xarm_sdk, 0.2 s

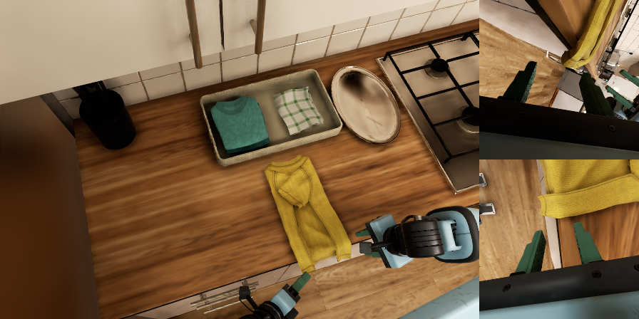R 475 -89 1003, 22 16 -96, 96 13 25, 41. L 438 91 917, 39 -78 -49, 22 -44 87, 61. Base. Camera 374 281 1944, 40 -13 -91, -29 -96 1
right.set_servo_cartesian([475.1, -88.9, 1003.1, 165.6, -7.4, 99.5])
right.set_gripper_position(315)
left.set_servo_cartesian([437.6, 90.9, 917.0, 119.1, 0.1, 26.4])
left.set_gripper_position(469)
base.move(0.0, 0.0, 0.0)

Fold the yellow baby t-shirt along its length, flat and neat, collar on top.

right.set_servo_cartesian([485.0, -77.6, 1006.3, 168.7, -6.5, 90.6])
right.set_gripper_position(291)
left.set_servo_cartesian([437.6, 91.0, 917.1, 119.1, 0.1, 26.3])
